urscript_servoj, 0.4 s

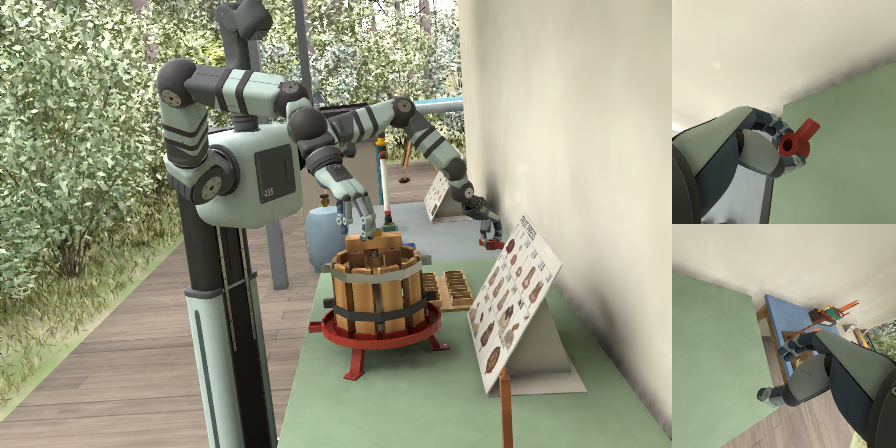R joints 151 31 21 92 47 -13 -17, 577 -347 388, 0 0 -100, 92 -39 0, 53, tips 13 6 104, 20 72 105, 6 72 105, -8 34 55. L joints 118 54 7 84 36 16 8, 441 589 90, 0 0 -100, -36 -93 0, 26, tips 13 -19 104, 20 -58 105, 5 -57 105, -8 -35 48. Torso joints 755. Base. Camera 1204 -1298 686, -56 80 -24, 83 55 -10
servoj([2.6371, 0.5459, 0.3740, 1.6064, 0.8121, -0.2233, -0.3012]) # right
rq_move(89) # right
set_thumb([0.013, 0.006, 0.104]) # right
set_index([0.020, 0.072, 0.105]) # right
set_middle([0.006, 0.072, 0.105]) # right
set_ring([-0.008, 0.034, 0.055]) # right
servoj([2.0535, 0.9464, 0.1221, 1.4711, 0.6332, 0.2861, 0.1482]) # left
rq_move(173) # left
set_thumb([0.013, -0.019, 0.104]) # left
set_index([0.020, -0.058, 0.105]) # left
set_middle([0.005, -0.057, 0.105]) # left
set_ring([-0.008, -0.035, 0.048]) # left
set_torso([0.755])
set_base([0.000, 0.000, 0.0000])

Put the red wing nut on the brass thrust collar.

servoj([2.6342, 0.5451, 0.3741, 1.6034, 0.8110, -0.2238, -0.3017]) # right
rq_move(87) # right
set_middle([0.006, 0.071, 0.105]) # right
servoj([2.3977, 0.9149, 0.0795, 1.8913, 0.8070, 0.4157, 0.1473]) # left
rq_move(221) # left
set_thumb([0.014, -0.038, 0.099]) # left
set_index([0.019, -0.047, 0.103]) # left
set_middle([0.005, -0.048, 0.102]) # left
set_ring([-0.008, -0.036, 0.047]) # left
set_base([0.000, 0.000, -0.0001])
